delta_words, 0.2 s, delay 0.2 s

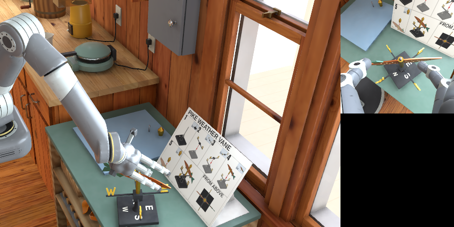R -65 977 1188, 24 74 63, 87 12 -47, 102, tips 0 -69 176, 30 125 157, 0 56 178, -30 122 159. Base. Camera 1979, 4 54 84, 100 -7 0

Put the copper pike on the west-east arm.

R right 8 down 4 away 11 tipnear 7 cw 19 tipleft 17 close 32t500515500i500500500m500481500r500503497 B500500500
